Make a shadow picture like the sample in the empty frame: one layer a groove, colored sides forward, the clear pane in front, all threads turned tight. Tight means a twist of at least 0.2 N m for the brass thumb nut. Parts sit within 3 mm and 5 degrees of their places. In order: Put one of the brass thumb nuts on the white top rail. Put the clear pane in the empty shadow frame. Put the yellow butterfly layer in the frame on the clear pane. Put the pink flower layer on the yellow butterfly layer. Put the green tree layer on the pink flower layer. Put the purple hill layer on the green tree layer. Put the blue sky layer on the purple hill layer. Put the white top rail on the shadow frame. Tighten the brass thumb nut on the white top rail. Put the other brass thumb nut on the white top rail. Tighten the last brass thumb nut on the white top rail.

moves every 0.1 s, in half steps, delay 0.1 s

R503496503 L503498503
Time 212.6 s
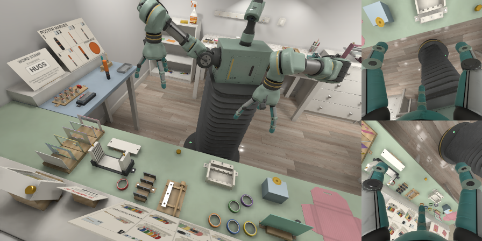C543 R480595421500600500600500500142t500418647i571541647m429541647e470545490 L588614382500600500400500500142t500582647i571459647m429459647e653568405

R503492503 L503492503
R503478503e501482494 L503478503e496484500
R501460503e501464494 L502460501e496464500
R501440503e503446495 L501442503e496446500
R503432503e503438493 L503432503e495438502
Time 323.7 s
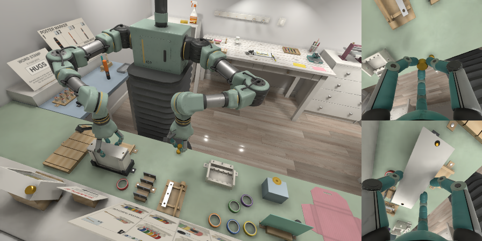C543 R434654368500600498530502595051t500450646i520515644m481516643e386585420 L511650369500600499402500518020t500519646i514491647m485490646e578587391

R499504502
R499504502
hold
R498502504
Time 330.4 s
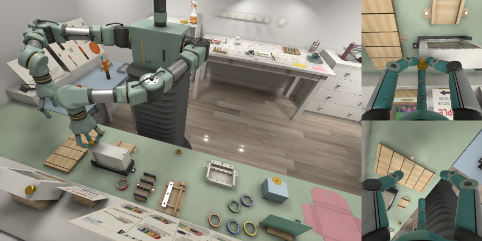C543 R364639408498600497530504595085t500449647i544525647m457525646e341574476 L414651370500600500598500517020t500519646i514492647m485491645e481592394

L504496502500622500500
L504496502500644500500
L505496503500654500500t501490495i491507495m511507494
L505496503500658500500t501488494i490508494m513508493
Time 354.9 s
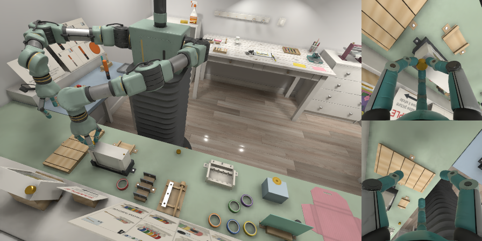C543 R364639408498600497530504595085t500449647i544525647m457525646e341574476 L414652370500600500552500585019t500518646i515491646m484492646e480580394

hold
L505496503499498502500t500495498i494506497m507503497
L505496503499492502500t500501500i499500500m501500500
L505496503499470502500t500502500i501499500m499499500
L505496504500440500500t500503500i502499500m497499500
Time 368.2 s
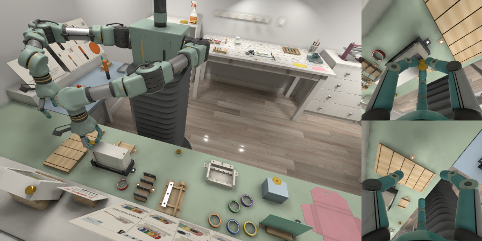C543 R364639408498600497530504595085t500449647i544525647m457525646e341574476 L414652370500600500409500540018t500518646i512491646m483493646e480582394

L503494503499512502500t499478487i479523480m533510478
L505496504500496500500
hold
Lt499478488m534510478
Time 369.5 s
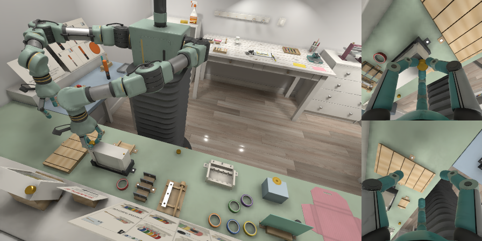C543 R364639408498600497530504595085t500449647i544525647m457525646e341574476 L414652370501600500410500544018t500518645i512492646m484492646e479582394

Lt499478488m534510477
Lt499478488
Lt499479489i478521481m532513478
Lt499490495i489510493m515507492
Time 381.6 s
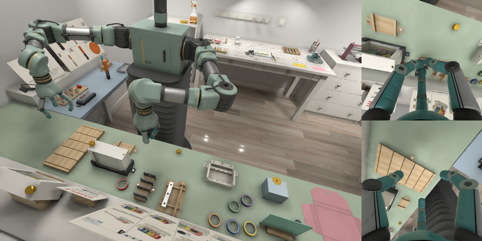C543 R364639408498600497530504595085t500449647i544525647m457525646e341574476 L470640368501600501587499549006t500515646i503498647m488493646e537586378

L382504450497482501500t500495500m504502500
L414514462t500495500m505503500
L450522479t500495500m505503500
L480522491t500495500m506503500
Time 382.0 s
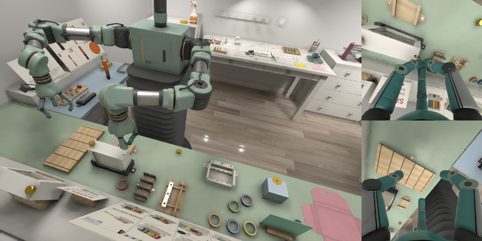C543 R364639408498600497530504595085t500449647i544525647m457525646e341574476 L452641360501600501583499556001t500511647i504498647m491495648e519587379

L495514497499498502500t500494499
L501506498t500495498i494504497m507504496
Lt500495497m508504495
Li494504496
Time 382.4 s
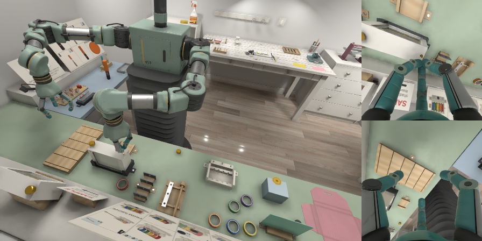C543 R365639408498600496530504595085t500449647i544525647m457525646e341574476 L451644359500600500582500557000t500508648i505497648m493496648e518588379

L501498503i494504496
Lt500495498
hold
Li495504497m507504496
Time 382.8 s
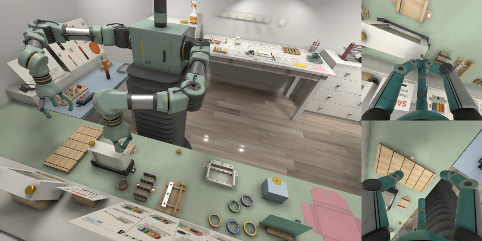C543 R364639408498600497530504595085t500449647i544525647m457525646e341574476 L450644359500600500582500557000t500508647i505497647m493497648e518588379

hold
L505496503m506504496
hold
Lt500496497
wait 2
Lt500496498
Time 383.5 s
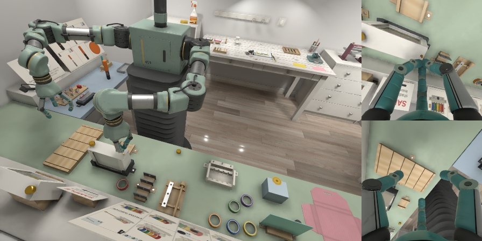C543 R364639408498600497530504595085t500449647i544525647m457525646e341574476 L451644359500600500582500557000t500509647i505497647m493497647e518588379

Li496503497
L515498507500502500500t500498498i498502497m503502497
L534498516500506500500t500508500i508496499m494496499
L564496529500510500500t500517500i519490500m483490500
L595494542500514500500t500517500i522488501m480488500
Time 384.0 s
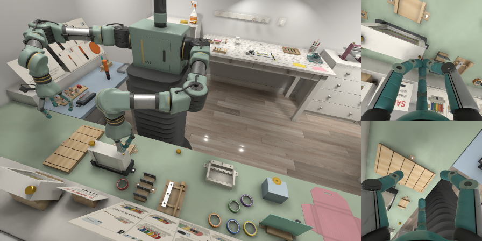C543 R364639408499600497530504595085t500449647i544525647m457525646e341574476 L454644361500600500583500555011t500515647i511495646m488495646e523588379

L619494553500518500500t500515500i517490501
L633494560500520500500i508495500m492495500
L639494562500520500500
L639494562500522500500
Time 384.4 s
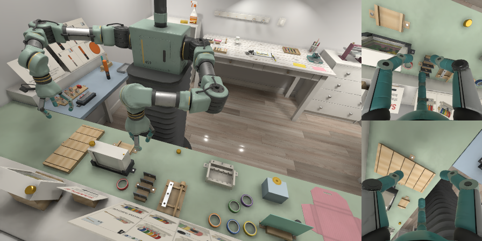C543 R365639408498600496530504595085t500449647i544525647m457525646e341574476 L474644370500600499589500546044t500530647i527485647m473486647e544589379

L639494562502522501500
L639496562503522499500i499500500m501499500
L635510560503520499500
L630532558501520498500m501500500e621508554
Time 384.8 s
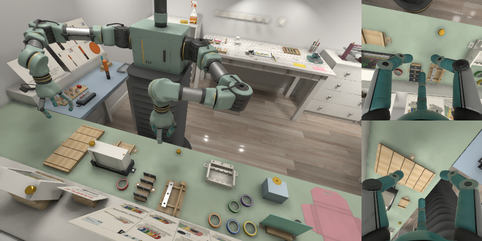C543 R364639408498600496530504595085t500449647i544525647m457525646e341574476 L496643379500600499594501535044t500530647i526485647m474485647e566589385

L609564550501520498500e605524553
L580598537501522498500e572542544
L548622524500518500500e539562534
L523632513e514570522
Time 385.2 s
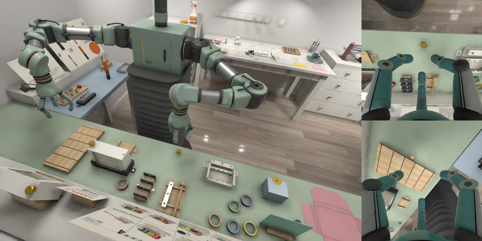C543 R365639408498600496530504595085t500449647i544525647m457525646e341574476 L510657386500600500597500524044t500530647i526485647m474485647e580594393

L510620507e500566515
L503596503500502500500e494552508
L501564503
L501536503
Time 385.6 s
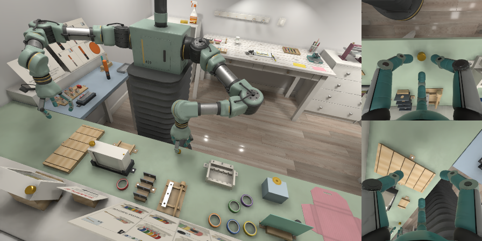C543 R365639407498600497530504595085t500449647i544525647m457525646e341574476 L511674386500600500598500522044t500530647i526485647m474485647e580603395

L502516501
hold
hold
hold
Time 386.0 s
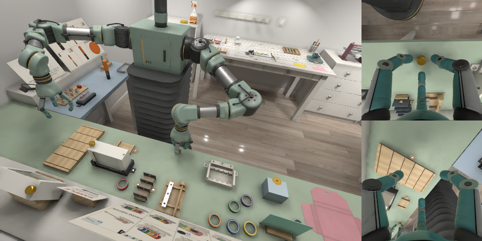C543 R365639408498600497530504595085t500449647i544525647m457525646e341574476 L512677386500600500598500522044t500530647i526485647m474485647e580605395

hold
hold
hold
L499498502
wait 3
L499508502t500496500i496502500m504502500
L498518504t500495500
L498526504t500495500i495502500m505503500
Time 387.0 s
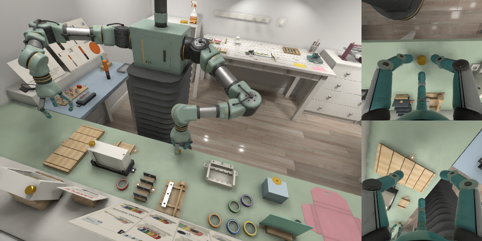C543 R365639408498600497530504595085t500449647i544525647m457525646e341574476 L511677386500600500597500522040t500529647i524486647m476486647e580605395

L498526504t500495500i495503500m505503500
L499518502t500495500i496503500m505503500
Lt500495500i496503500m505503500
Lt500495500i495503500m505503500
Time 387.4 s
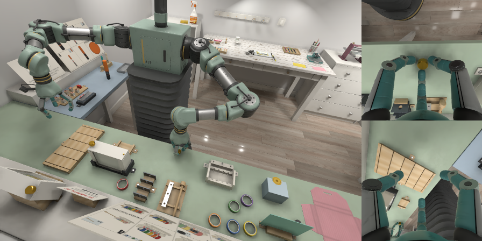C543 R365639408498600497530504595085t500449647i544525647m457525646e341574476 L511681386500600500598500522028t500522647i519489647m481489647e579608395

Lt500495500i495502500m505503500
Lt500501500i495502500m500500499
Lt500501500i495503500
Lt500496498i497502498m505503497
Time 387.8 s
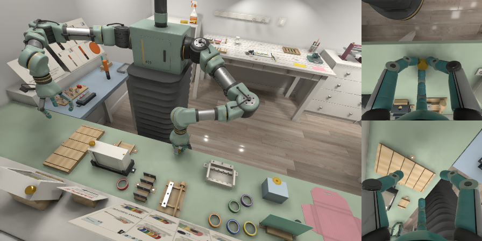C543 R365639408498600497530504595085t500449647i544525647m457525646e341574476 L511681386500600500598500522023t500521647i515491647m483490647e579608395

Lt500490496i492505495m512507495
Lt500488496i489506493m515509494
Lt500489496
hold
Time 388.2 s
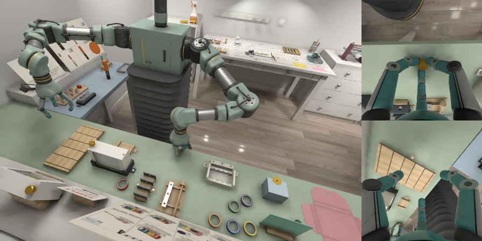C543 R365639408498600497530504595085t500449647i544525647m457525646e341574476 L511682386500600500598500522019t500519647i513492646m484490647e579608395

hold
L501476503
L501450503
L502412501
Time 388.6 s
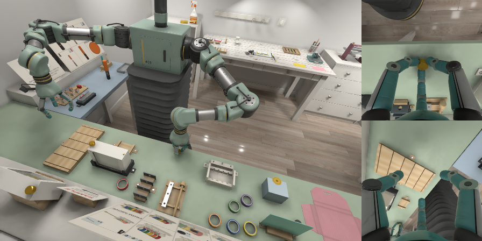C543 R365639408498600497530504595085t500449647i544525647m457525646e341574476 L511680387500600500598500522019t500519647i513492646m484490647e579606395

L502382501
L500362500500494500500
L494354499500488500500e493422481
L476358491501482498500t500488495i488507494m515510492e476422471
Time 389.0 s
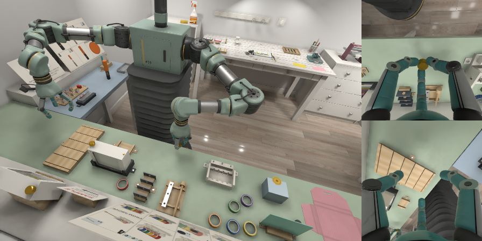C543 R365639408498600497530504595085t500449647i544525647m457525646e341574476 L511662386500600499597500524019t500519647i513492646m484490647e581596393

L452370480503480499500t500487494i486507492m517511490
L420402468503480499500t500486493i485508491m518512489
L395432456500482500500t500490496i490505495m513509493
L377462447500482500500
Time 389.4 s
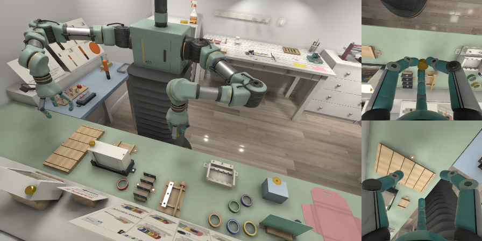C543 R365639408498600497530504595085t500449647i544525647m457525646e341574476 L502643383500600500594500534019t500519647i513492646m485490647e570587386

L368482443500482500500
L364492441500480500500
L365496444497480501500t500489495i489506495m514510492
L365498444497480501500t500487494i488507493m516511491
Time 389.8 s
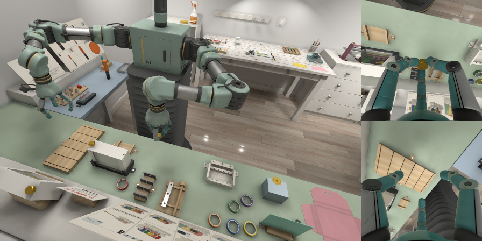C543 R364639408498600497530504595085t500449647i544525647m457525646e341574476 L481640373501600501590499543019t500519647i513492646m485490647e548586379

L368498443497480501500t500486494i486507493m517512490
L371500445499480502500t500486493i485508492m518512489
L383502448499482502500
L414512462
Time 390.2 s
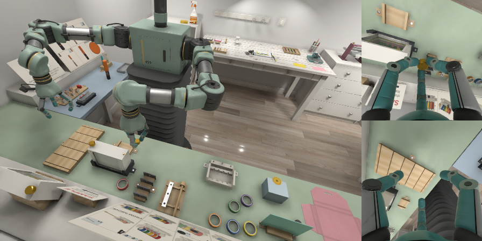C543 R364639408498600497530504595085t500449647i544525647m457525646e341574476 L459640363501600501585499553019t500519647i513492646m485490647e526585378

L449522476497494501500
L478522490
L495516497t500490496i490505495m513510492
hold
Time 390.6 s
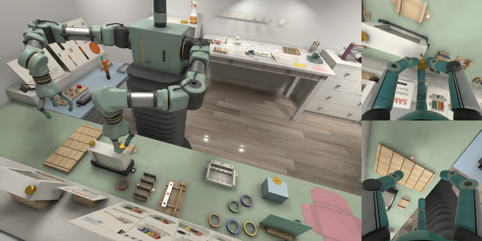C543 R364639408498600497530504595085t500449647i544525647m457525646e341574476 L450643359501600500582499557019t500519646i513492646m485490647e518587379

hold
hold
hold
L502512501
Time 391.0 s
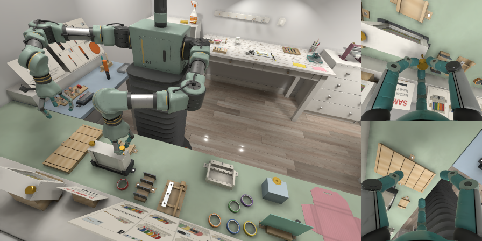C543 R364639408498600496530504595085t500449647i544525647m457525646e341574476 L450644359500600500582500557019t500519647i513492646m484490647e518587379

L504526502
L505534503
L505530503
L504524502
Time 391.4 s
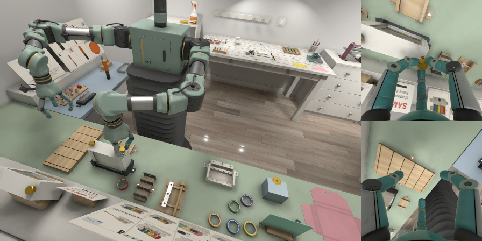C543 R364639408498600497530504595085t500449647i544525647m457525646e341574476 L450648359500600500582500557019t500519647i513492646m484490647e518591379

L502516501499504502500
L502508501500522500500t501489495i491504496m514510492
L504502502500550500500
L504500502500588500500t501489495i490505495m514510492
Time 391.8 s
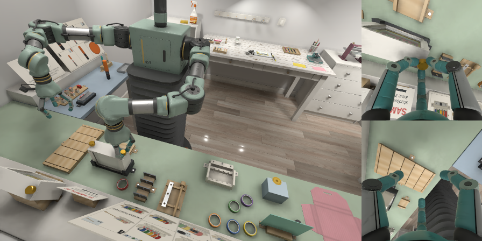C543 R364639408498600496530504595085t500449647i544525647m457525646e341574476 L450651359500600500586500552019t500519647i513492646m485490647e518591380

L504500502500622500500i490505495
L502500501500644500500t501489495
L502500501500654500500t501487495i488506494m516511491
L502500501500658500500t501486494i486507493m517512490
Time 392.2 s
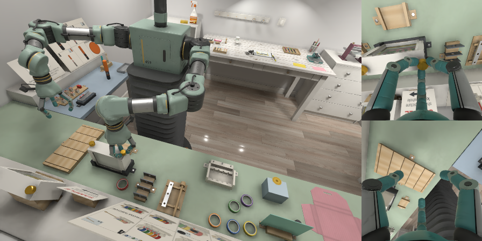C543 R364639408498600496530504595085t500449647i544525647m457525646e341574476 L450651359500600500599500489019t500519647i514492646m485490646e518587379

L502500501500658500500t501485493i486507492m518513489
L502500501502660501500t501485493
L500500500502658501500t501485493
L500500500502660501500
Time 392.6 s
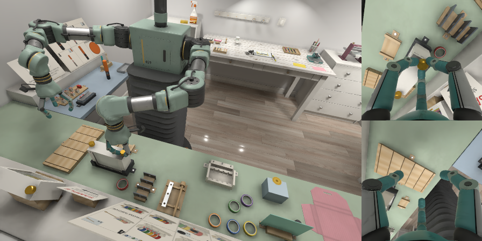C543 R365639408498600496530504595085t500449647i544525647m457525646e341574476 L451651359500600500555500417019t500519647i513492646m485491646e518582379

L499500502499660502500
L499500502499660502500
L498500504499660502500
L498500504500658500500
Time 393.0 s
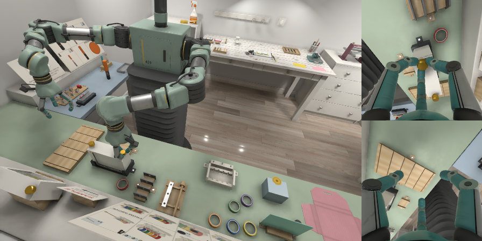C543 R365639408498600497530504595085t500449647i544525647m457525646e341574476 L451651359500600500471500404019t500519647i514492646m486490646e517578379

L498500504500660500500
L498500504500660500500
L498500504500660500500t501487494i485508492
L498500504500658500500
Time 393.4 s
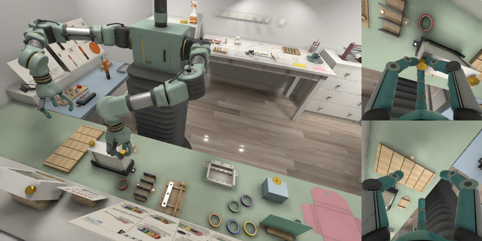C543 R365639408498600497530504595085t500449647i544525647m457525646e341574476 L451651359500600500408500461019t500518646i514491646m486489646e516575380

L498500504502658501500
L498500504502660501500
L500500504502660501500
L500500504500660500500
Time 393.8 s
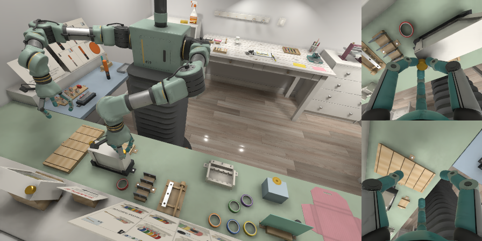C543 R364639408498600497530504595085t500449647i544525647m457525646e341574476 L450651359500600500411500546019t500518646i514491646m485489646e515573380

L500500504499658502500t501487494
L500500504500658500500t501487494i486508493m518515488
L502500505502660501500t501487494
L502500505500660500500t501487494
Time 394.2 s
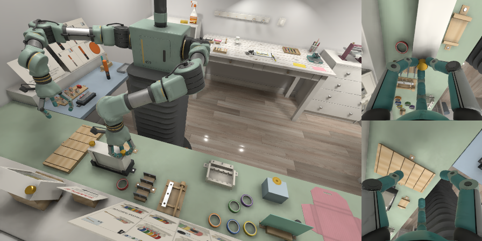C543 R364639408498600496530504595085t500449647i544525647m457525646e341574476 L450651359500600500479500598019t500518646i513491646m485490646e514571380

L503500503500652500500t501487494
L503500503500610500500t501486494
L503500503500562500500t501486494
Lt501486493m519513488
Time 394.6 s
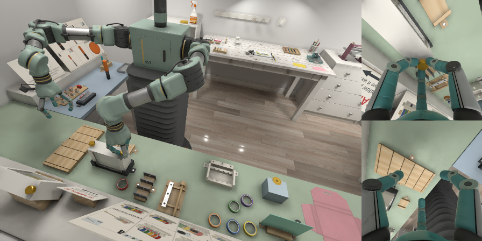C543 R364639408498600496530504595085t500449647i544525647m457525646e341574476 L450651359500600500552500586019t500519647i513492646m484490646e514569380

L504500502t501486493
Lt501486493
Lt501486493
Lt501486494
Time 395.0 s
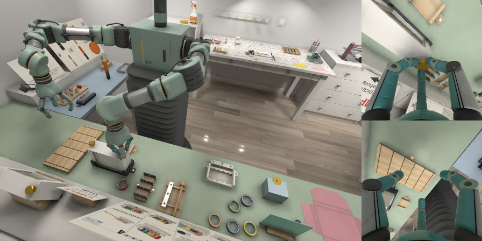C543 R364639408498600496530504595085t500449647i544525647m457525646e341574476 L450651359500600500557500582019t500519646i513492646m485490646e514569381

Lt501493497i493504497m510507495
L504500502500498500500t500500501i499500500m501500500
L504500502500482500500t500502500i501499500m499499500
L504500502500456500500t500503500i502499500m498499500
L504500502500422500500t500503499i503498499m497499499
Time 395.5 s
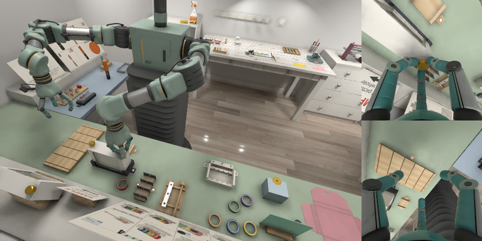C543 R364639408498600496530504595085t500449647i544525647m457525646e341574476 L450651359500600500550500587023t500521647i515491647m483489647e514570380

L504500502500388500500t500505500i506496500m495498500
L504498502500364500500t500502500i506497500m496499500
L501496503499352502500t500501500e499520497
L501496503499348502500
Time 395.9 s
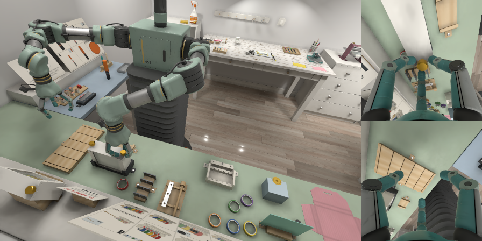C543 R364639408498600497530504595085t500449647i544525647m457525646e341574476 L450651359500600500485500599032t500524647i521488647m479488647e514571380

L503496503500348500500
L504498502500348500500
L504498502500346500500
L504498502500346500500
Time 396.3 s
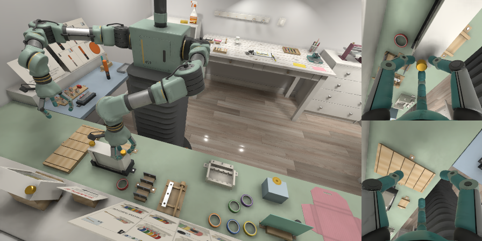C543 R364639408498600497530504595085t500449647i544525647m457525646e341574476 L450651359500600500416500555033t500524647i521488647m479488647e515573380

L501496503500346500500
L503496503500346500500
L502498501498348499500
L504498502498348499500
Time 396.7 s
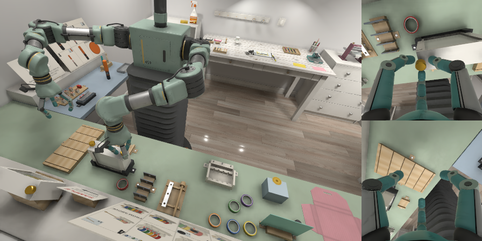C543 R364639408498600496530504595085t500449647i544525647m457525646e341574476 L450651359500600500404500473033t500524647i521488647m479488647e516575380

L504498502500346500500
L503496503499346502500e499526497
L504498502500346500500
L503498503500346500500
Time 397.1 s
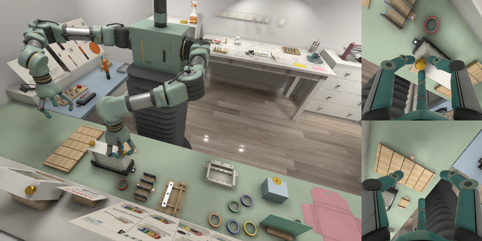C543 R364639408498600497530504595085t500449647i544525647m457525646e341574476 L450651359500600500457500410033t500524647i521488647m479488647e517578379

L504498502500346500500
L502496501500346500500
L504498502500348500500
L501498503500348500500
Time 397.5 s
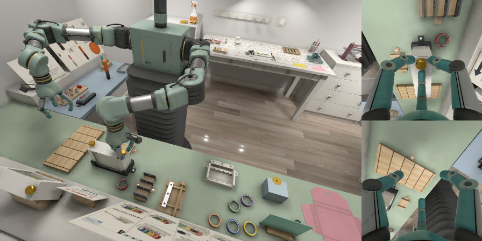C543 R364639408498600497530504595085t500449647i544525647m457525646e341574476 L450651359500600500539500408033t500524647i521488647m479488647e518582379

L504498502500346500500
L503498503500346500500
L504498502500346500500e495536502
L503498503500346500500
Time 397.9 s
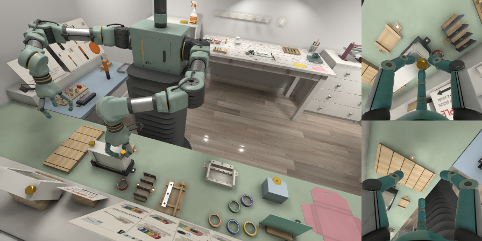C543 R364639408498600497530504595085t500449647i544525647m457525646e341574476 L450651359500600500595500469033t500524647i521488647m479488647e518586379

L504498502500346500500
L504498502500372500500
L504498502500418500500
hold
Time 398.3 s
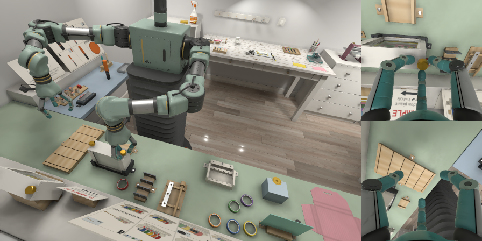C543 R364639408498600496530504595085t500449647i544525647m457525646e341574476 L450651359500600500592500540033t500524647i521488647m479488647e518591379

hold
hold
hold
L504496502500506500500t500496500i496502500m504502500
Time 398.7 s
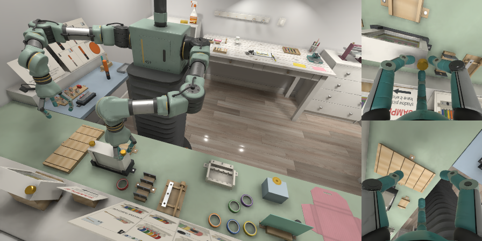C543 R364639408498600497530504595085t500449647i544525647m457525646e341574476 L450651359500600500589500545033t500524647i521488647m479488647e518591379

L505496503500516500500t500495500i495503500
L505496503500542500500t500495500m504503500
L504496502500570500500t500495500i495503500m505503500
L504496502500602500500t500500499i495503500m505503500
